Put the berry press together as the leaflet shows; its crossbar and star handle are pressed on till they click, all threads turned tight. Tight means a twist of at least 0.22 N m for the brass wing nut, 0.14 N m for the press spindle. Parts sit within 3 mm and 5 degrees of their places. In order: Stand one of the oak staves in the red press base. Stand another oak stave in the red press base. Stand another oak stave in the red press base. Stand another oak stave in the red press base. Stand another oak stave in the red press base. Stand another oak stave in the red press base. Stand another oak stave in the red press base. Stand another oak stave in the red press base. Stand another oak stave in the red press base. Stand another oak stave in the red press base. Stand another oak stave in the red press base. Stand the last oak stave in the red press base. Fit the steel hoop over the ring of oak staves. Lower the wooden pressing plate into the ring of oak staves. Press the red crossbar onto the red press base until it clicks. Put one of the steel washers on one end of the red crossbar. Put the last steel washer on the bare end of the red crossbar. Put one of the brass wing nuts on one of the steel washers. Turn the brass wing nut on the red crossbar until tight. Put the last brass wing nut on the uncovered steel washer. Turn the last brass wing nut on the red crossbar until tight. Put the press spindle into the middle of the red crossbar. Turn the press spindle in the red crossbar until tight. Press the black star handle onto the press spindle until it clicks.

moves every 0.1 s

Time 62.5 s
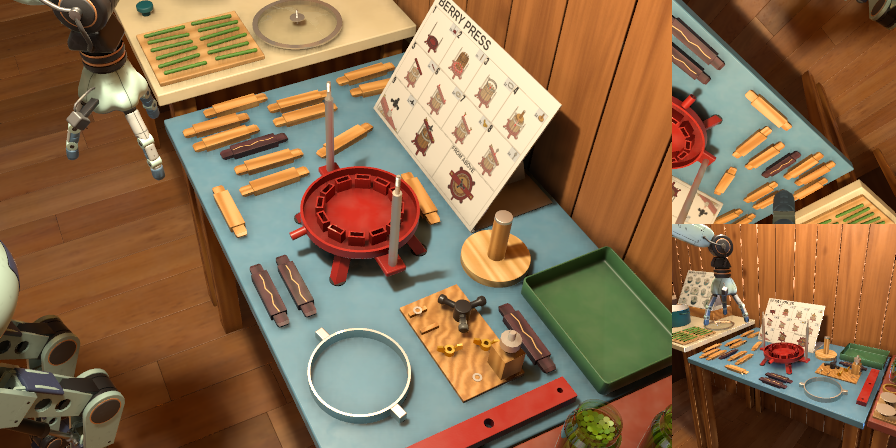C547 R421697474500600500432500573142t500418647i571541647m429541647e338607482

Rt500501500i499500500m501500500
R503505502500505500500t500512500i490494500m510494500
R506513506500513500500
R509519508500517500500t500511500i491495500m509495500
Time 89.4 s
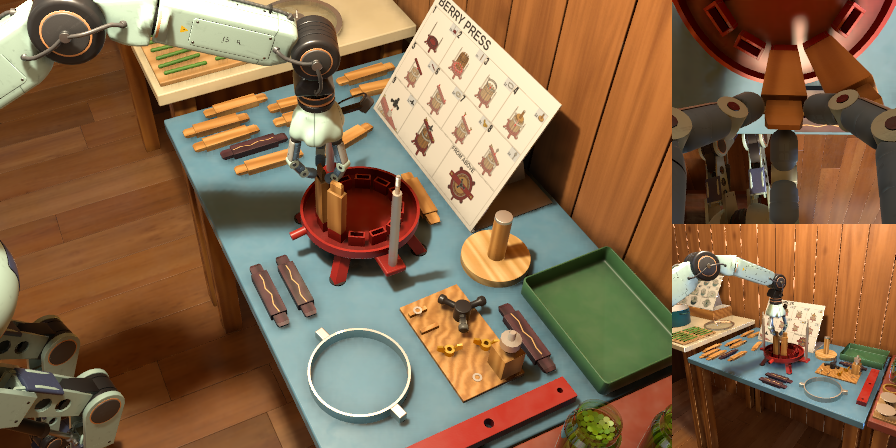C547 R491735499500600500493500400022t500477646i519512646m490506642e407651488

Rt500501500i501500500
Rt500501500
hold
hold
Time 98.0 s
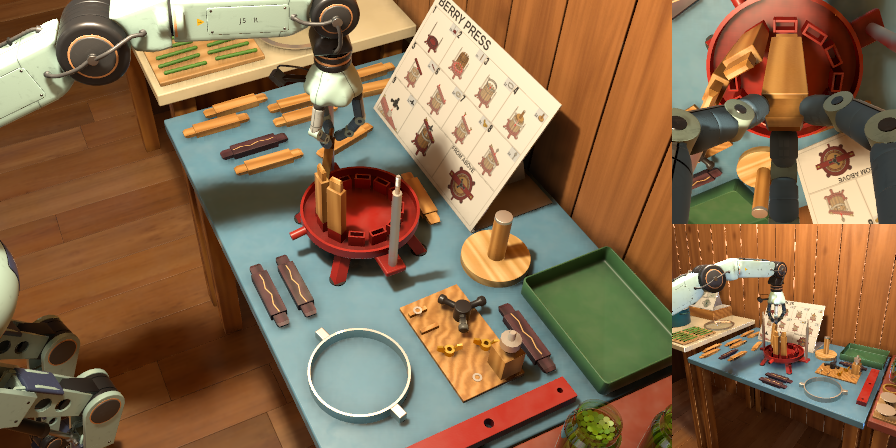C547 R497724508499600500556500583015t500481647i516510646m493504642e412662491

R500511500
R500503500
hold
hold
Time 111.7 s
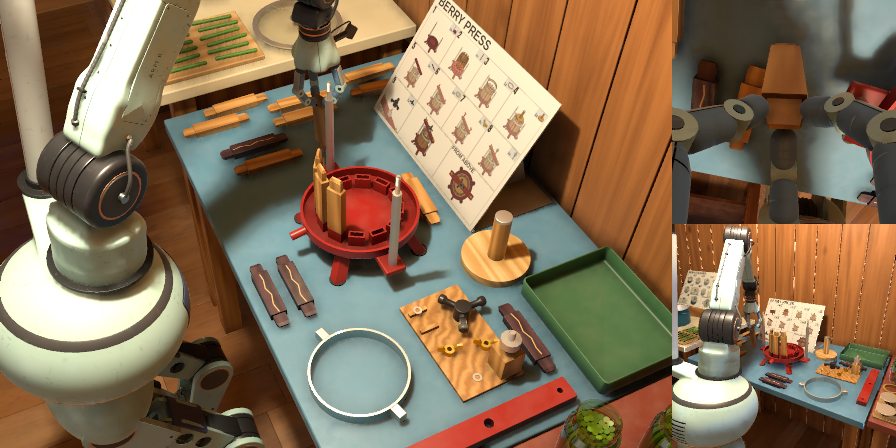C547 R488744562500600500522500402018t500481646i516511645m490506643e449628504

R506486497500499500500t500507497m502499499
R513472494t500508497i493491496m503499499
R521463489500498500500
R525461484500496500500i493491496
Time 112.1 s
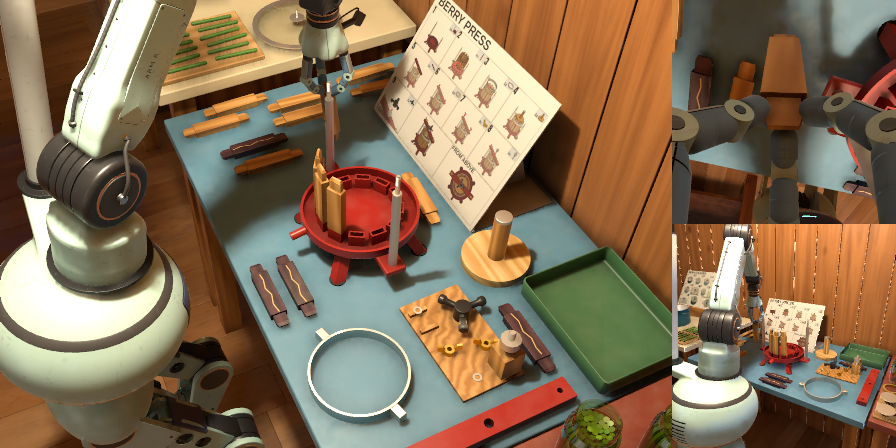C547 R492736560500600500523500403015t500481645i515510645m492505642e449625499

R527460480500496500500
R527461476500496500500
R528476470500495500500
R529490462499494500500
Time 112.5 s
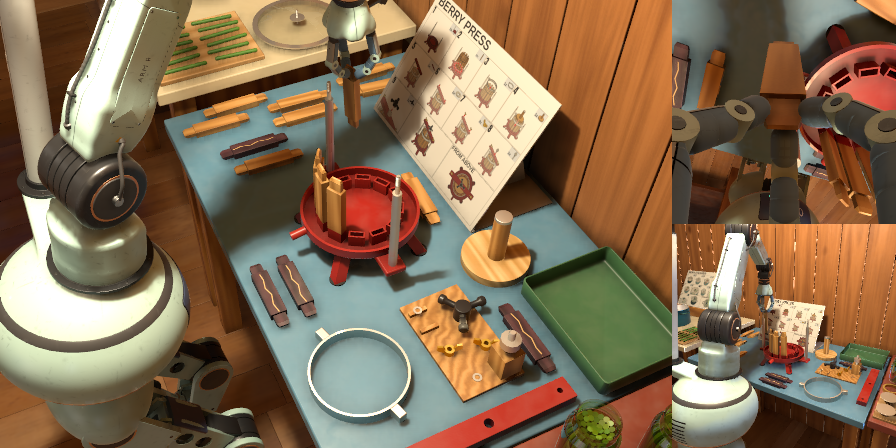C547 R505719549500600501530501405014t500482646i515510645m493505642e448621491

R526501456499493500500
R519507453500493500500
R512510450500494499500
R507511453499495499500
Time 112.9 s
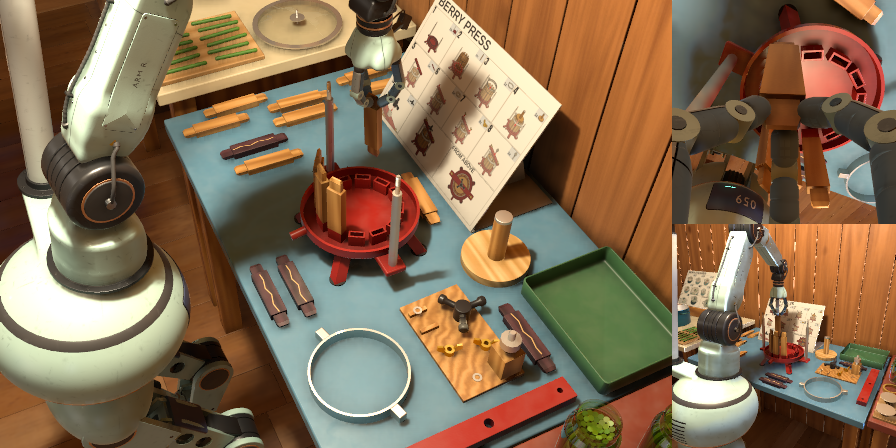C547 R514721528500600501539501408014t500482646i515510645m493505642e449619484

R503514464499496500500
R501515479499497500500
R500510491
Ri495491496
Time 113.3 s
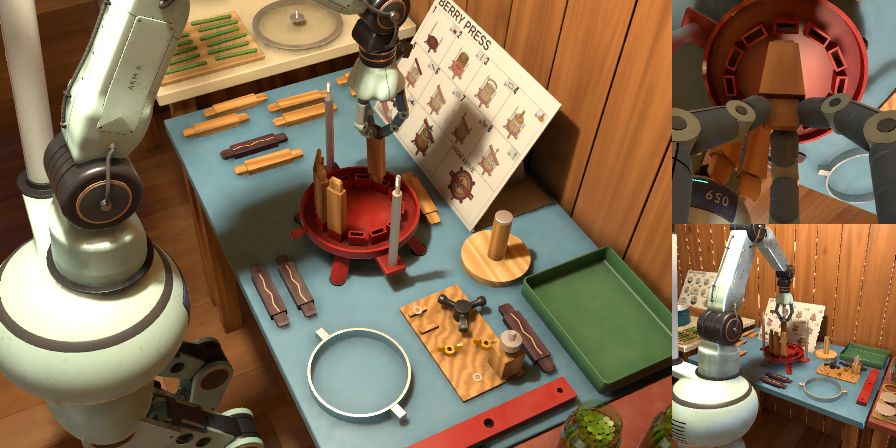C547 R515726517500600500544500410013t500482645i514510645m493505642e450618481

hold
hold
R501500502
R503501503
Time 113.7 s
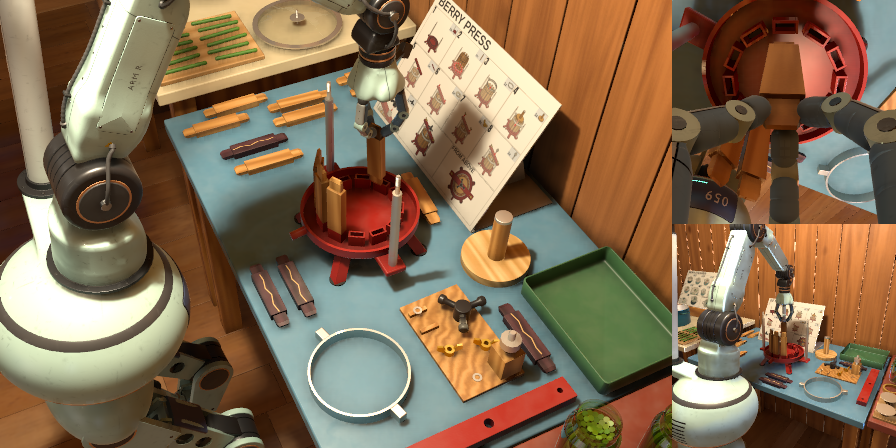C547 R515726517500600500544500410014t500482646i515510645m493505642e450618481

R504501505
R505501506
R505502505
R504502504
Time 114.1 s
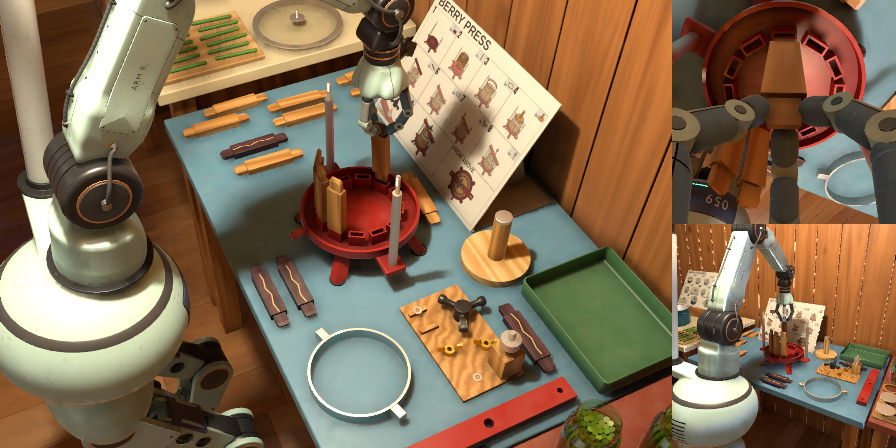C547 R517727520500600500544500410015t500481646i516510645m493505642e452619482

hold
hold
hold
hold
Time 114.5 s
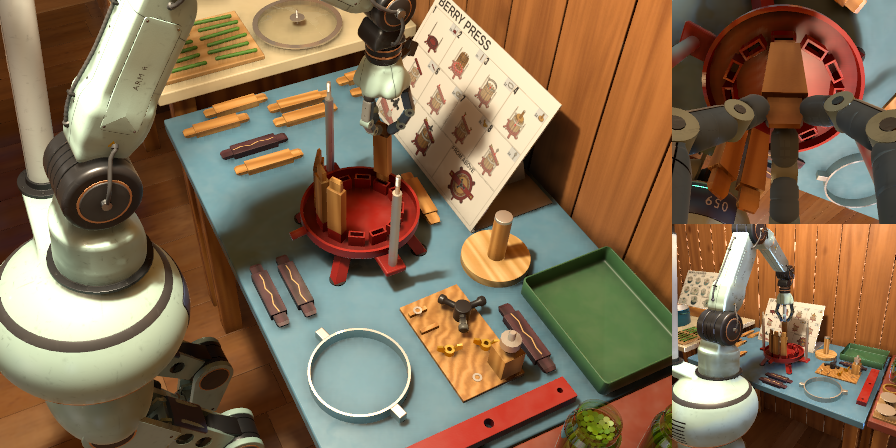C547 R518727520500600500544500410016t500481646i516511646m493505642e452620483

R499500500
hold
R498500499
R498501499
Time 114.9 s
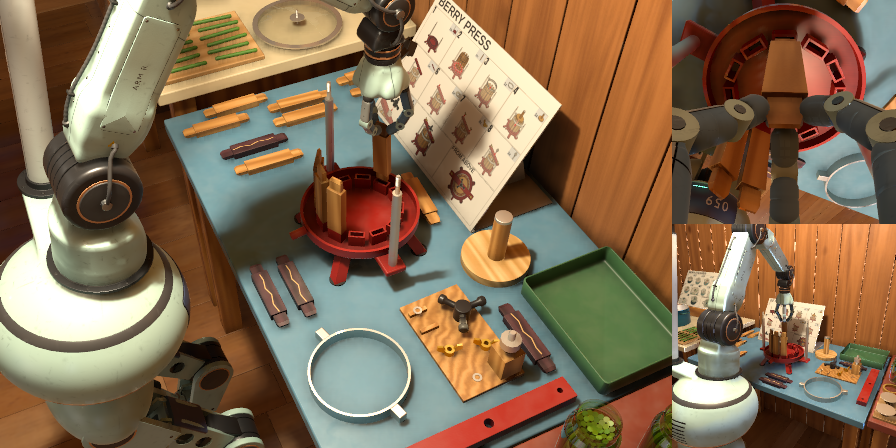C547 R517727520500600500544500410016t500481646i516511646m493505642e452619482

R499502500
R500504501
R502506502
R503507503
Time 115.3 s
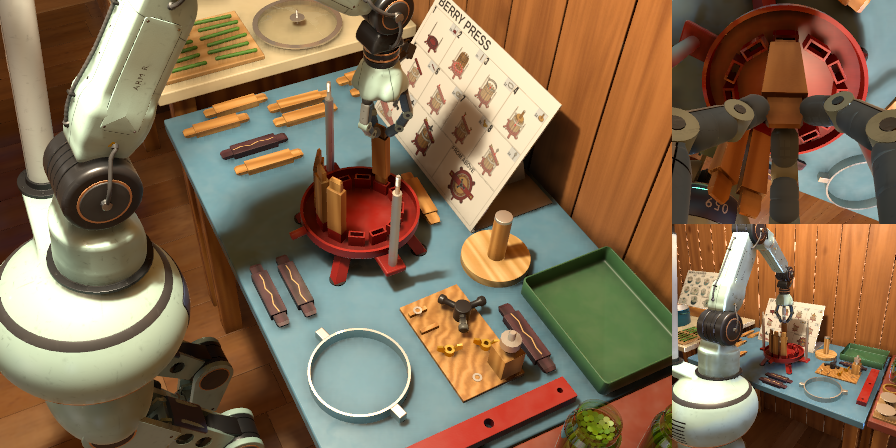C547 R517729520500600500544500410016t500481646i516511646m493505642e453620483

R502505502
hold
hold
hold
hold
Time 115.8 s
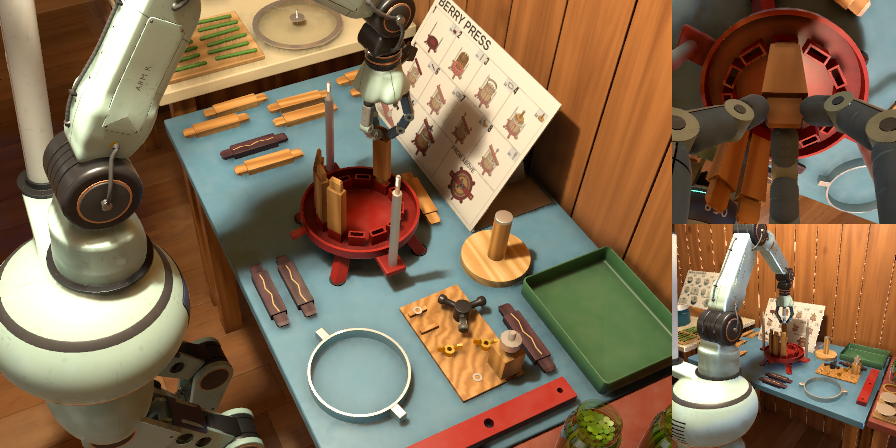C547 R518730521500600500544500410016t500481646i516511646m493505642e454621484

R503507502t500504498i497494498
R504513505501500501500t500499500i499500500
R503510504t500498500i502501500m498501500
R501504501t500497500i503502500m496502500
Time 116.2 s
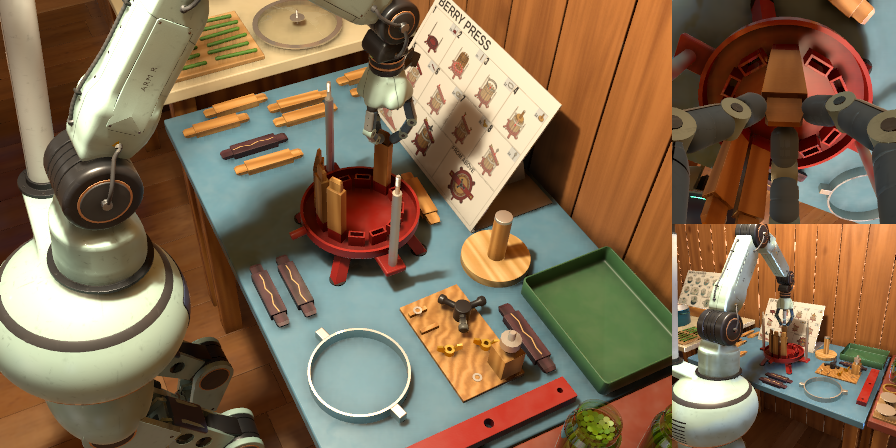C547 R519734522499600501544501410019t500479646i517512646m492505642e456623485

hold
Rt500498500
Ri501500500m494503502
Rt500499500m493504503
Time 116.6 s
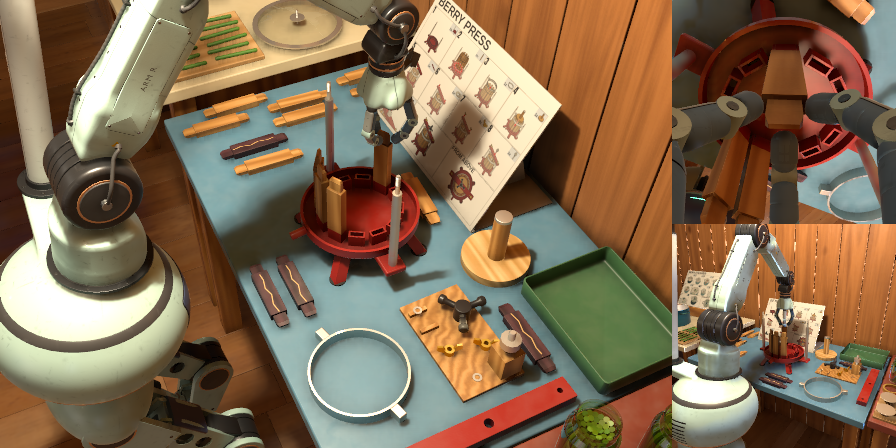C547 R519734522499600501544501410025t500477646i519513646m487507643e456623485

Ri501499500m492505503
Rm494504503
Rm496502502
R500496500t500496500i504502500m494503501
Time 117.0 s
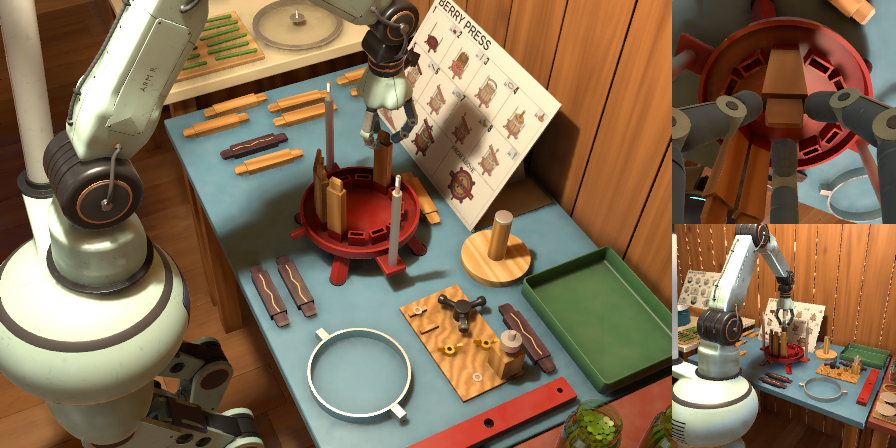C547 R519734522499600501544501410031t500476646i520512646m480512646e456623485

R499480502500498500500i504502501m495502501
R498466507500494500500
R493476523500481500500
R488496541500467500500
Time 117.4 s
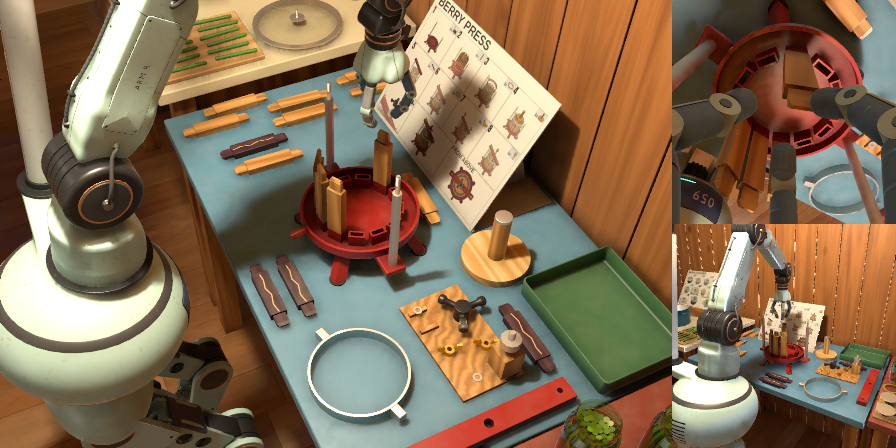C547 R516724529499600501561501421039t500472646i524514647m476514647e452620485

R486514550500462500500
R487523549500462499500
R486527548500461499500
R486527547501462500500
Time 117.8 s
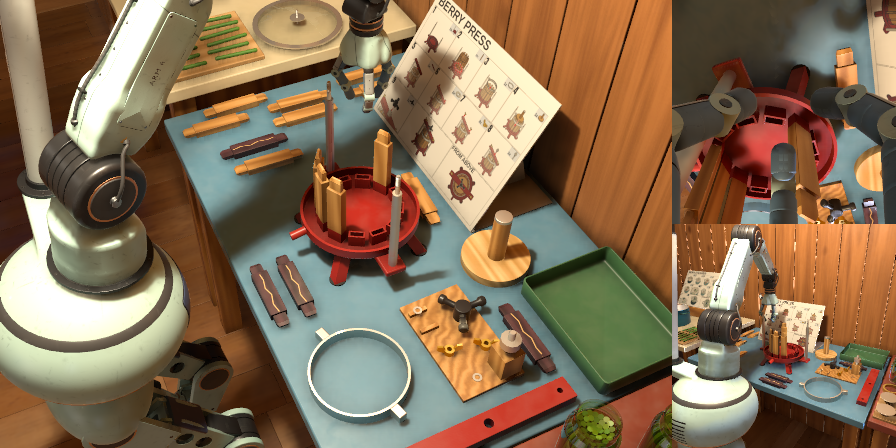C547 R510734551500600500595500469039t500472646i524514647m476513647e455627496

R486527548501463500500
R486527547501463500500
R486527548501462500500
R486527548501462500500
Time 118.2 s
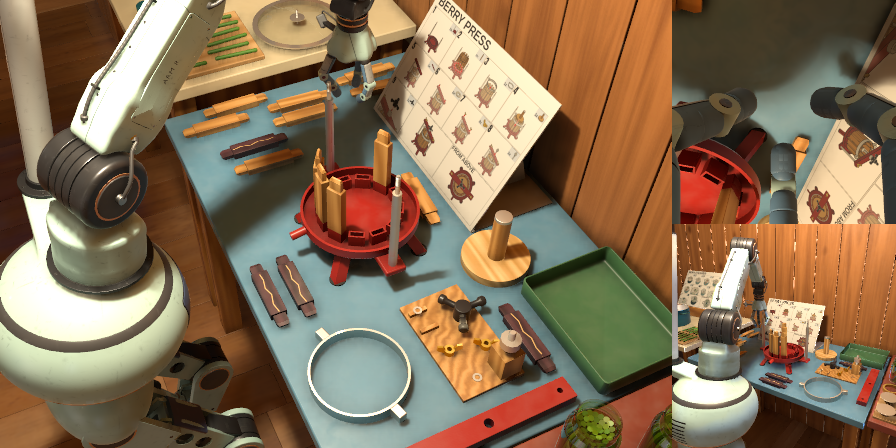C547 R504746572499600500597501526040t500472646i524514647m476513647e458638510

R486527547501463499500
R487527547501463499500
R486527548501462500500
R486527548501462500500
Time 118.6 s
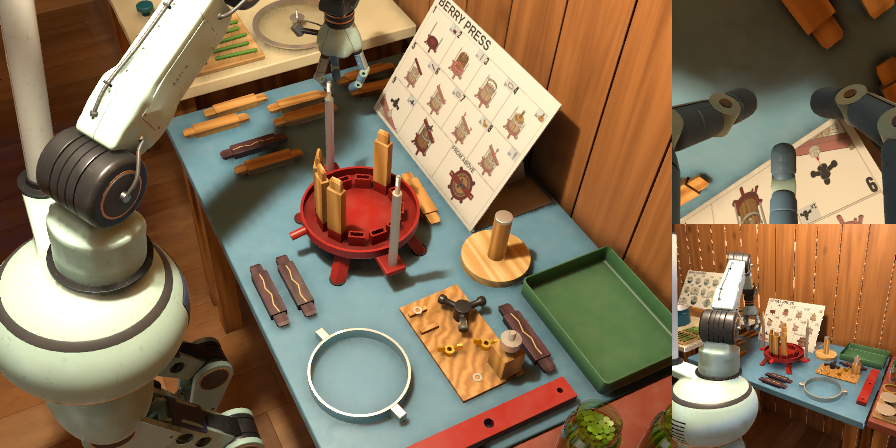C547 R497758593499600500567501574040t500472646i524514647m476513647e458653524

R486528549501462500500
R487528548501462499500
R488526542501466499500
R490522534501473500500
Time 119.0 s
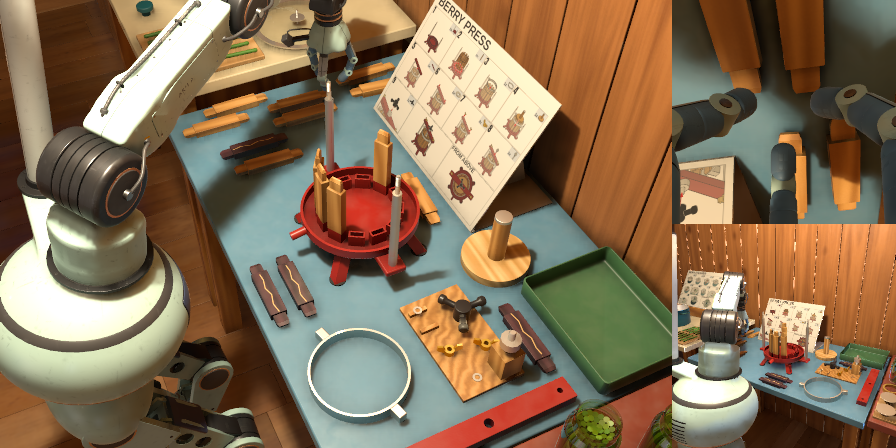C547 R491770612500600499519501598040t500472646i524514647m476513647e455675537

R495513519501485500500
R499505506
hold
hold
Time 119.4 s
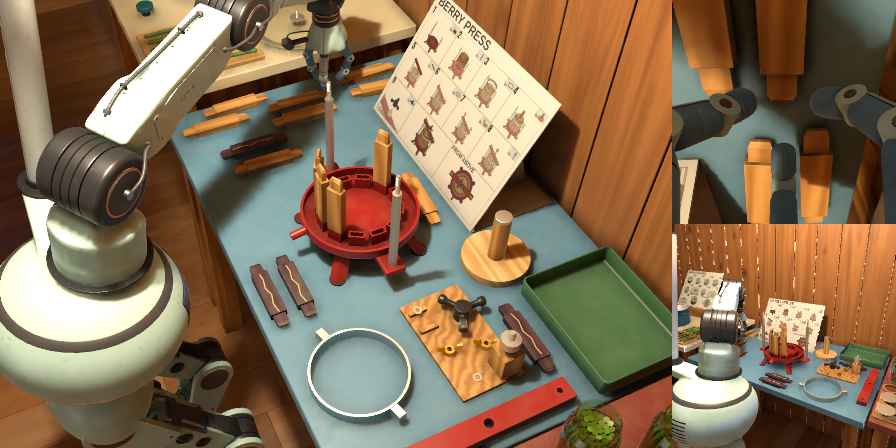C547 R491772615500600500511500599040t500472646i524514647m476513647e454683540

R502512500500500500500
R503523500
R503523500
R501516500
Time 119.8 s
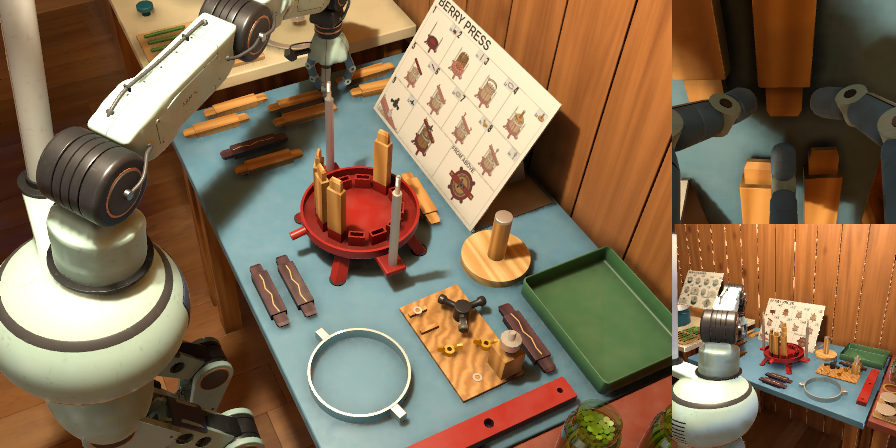C547 R492779615500600500511500599040t500472646i524514647m476513647e455689541

R500509500
hold
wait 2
Rt500511500i495497500m509495500
hold
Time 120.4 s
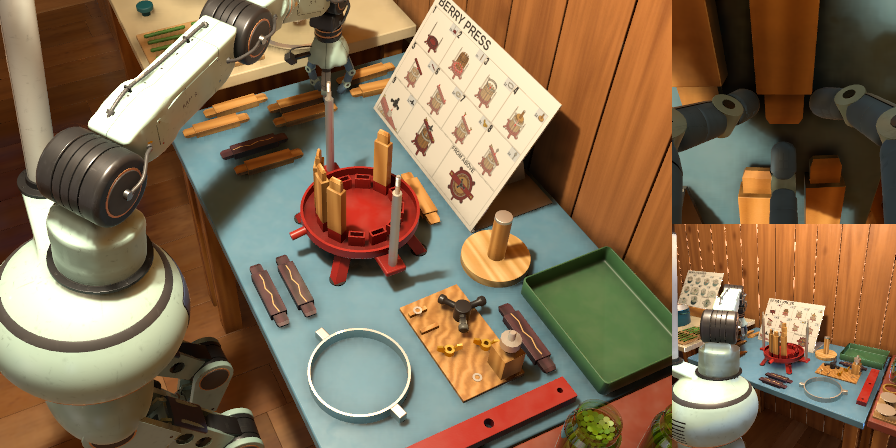C547 R492781615500600500511500599033t500477647i522513647m479512647e455690541

Rt500507501i495497500m505498500
Rt500503500i495497499m504498499
Rt500502499i496497498m503498498
Rt500506497i492495496m507496496
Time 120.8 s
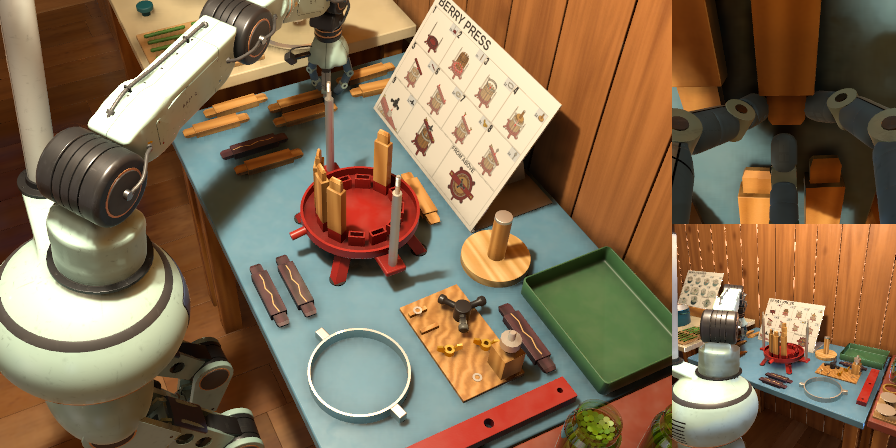C547 R492781615500600500511500599023t500481647i519511647m485509646e455690541

Rt500507496i491494495m508495496
Rt500507497m507496497
R500494500
R500483500i494492497
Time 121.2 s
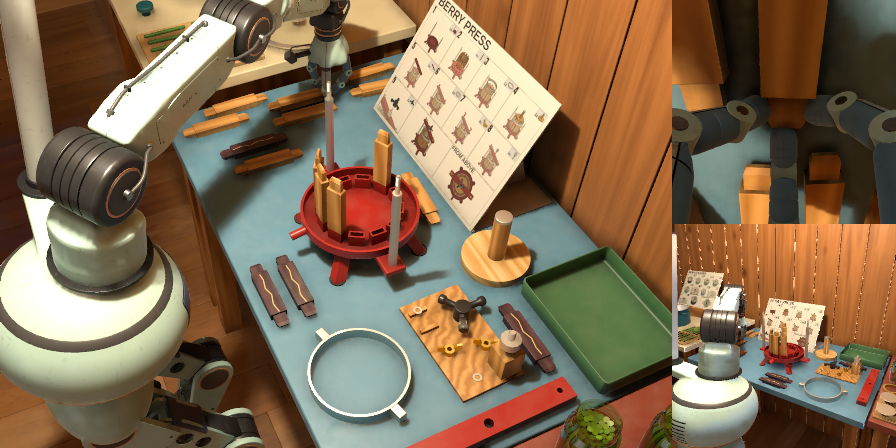C547 R492780615500600500511500599017t500482646i517512646m491505643e455689541

R500472500m501500500
R500466500
R500464499
R500464499
